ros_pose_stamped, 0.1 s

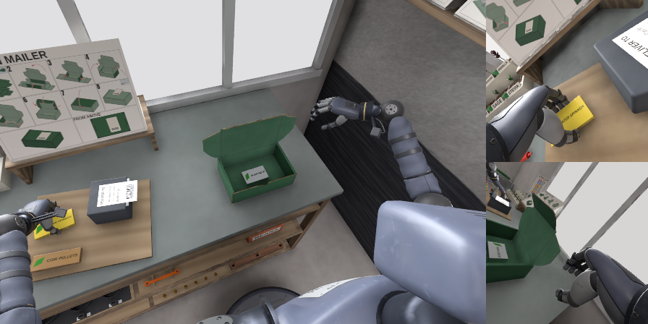R 637 -265 178, 31 39 -87, 54 68 50, 41, tips 15 19 125, 21 74 126, 4 75 126, -13 76 122, -27 77 109. L 537 641 24, 1 0 -100, -99 -16 -1, 52, tips 16 -13 125, 20 -81 125, 4 -80 125, -13 -79 121, -27 -76 109. Base. Camera 93 216 810, 55 -21 -81, -27 -96 7
right_pose: {position: {x: 0.6372, y: -0.2654, z: 0.1782}, orientation: {x: 0.316, y: 0.913, z: 0.244, w: 0.086}}
right_gripper: {position: 0.0410}
right_thumb: {thumb_x: 0.0149, thumb_y: 0.0188, thumb_z: 0.1246}
right_index: {index_x: 0.0209, index_y: 0.0745, index_z: 0.1257}
right_middle: {middle_x: 0.0037, middle_y: 0.0753, middle_z: 0.1257}
right_ring: {ring_x: -0.0128, ring_y: 0.0759, ring_z: 0.1217}
right_little: {little_x: -0.0275, little_y: 0.0772, little_z: 0.1090}
left_pose: {position: {x: 0.5369, y: 0.6410, z: 0.0243}, orientation: {x: -0.761, y: 0.649, z: -0.003, w: 0.001}}
left_gripper: {position: 0.0520}
left_thumb: {thumb_x: 0.0159, thumb_y: -0.0132, thumb_z: 0.1247}
left_index: {index_x: 0.0204, index_y: -0.0806, index_z: 0.1254}
left_middle: {middle_x: 0.0036, middle_y: -0.0798, middle_z: 0.1254}
left_ring: {ring_x: -0.0130, ring_y: -0.0787, ring_z: 0.1213}
left_little: {little_x: -0.0270, little_y: -0.0762, little_z: 0.1088}
base: {forward: 0.0000, left: 0.0000, turn_left: 0.000}

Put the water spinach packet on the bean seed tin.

right_pose: {position: {x: 0.6371, y: -0.2655, z: 0.1782}, orientation: {x: 0.316, y: 0.913, z: 0.244, w: 0.086}}
right_gripper: {position: 0.0412}
right_thumb: {thumb_x: 0.0150, thumb_y: 0.0193, thumb_z: 0.1247}
right_index: {index_x: 0.0209, index_y: 0.0739, index_z: 0.1257}
right_middle: {middle_x: 0.0037, middle_y: 0.0754, middle_z: 0.1257}
right_ring: {ring_x: -0.0128, ring_y: 0.0751, ring_z: 0.1217}
right_little: {little_x: -0.0276, little_y: 0.0768, little_z: 0.1090}
left_pose: {position: {x: 0.5370, y: 0.6411, z: 0.0511}, orientation: {x: -0.761, y: 0.649, z: -0.003, w: 0.001}}
left_gripper: {position: 0.0370}
left_thumb: {thumb_x: 0.0168, thumb_y: -0.0362, thumb_z: 0.1206}
left_index: {index_x: 0.0206, index_y: -0.0660, index_z: 0.1234}
left_middle: {middle_x: 0.0039, middle_y: -0.0726, middle_z: 0.1242}
left_ring: {ring_x: -0.0127, ring_y: -0.0758, ring_z: 0.1208}
left_little: {little_x: -0.0270, little_y: -0.0760, little_z: 0.1088}
